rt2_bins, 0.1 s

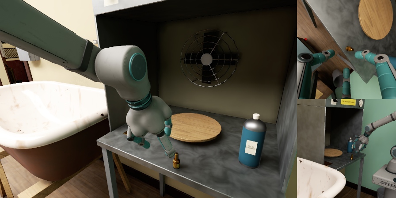R 453 -68 138, 47 -1 -88, 41 -88 23, 63, tips 0 -48 179, 33 19 179, -33 19 179. Camera 69 -299 431, 77 55 -32, 56 -82 -5

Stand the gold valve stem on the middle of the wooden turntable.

0 126 125 117 128 123 128 184 128 131 128 127 127 128 130 127 128
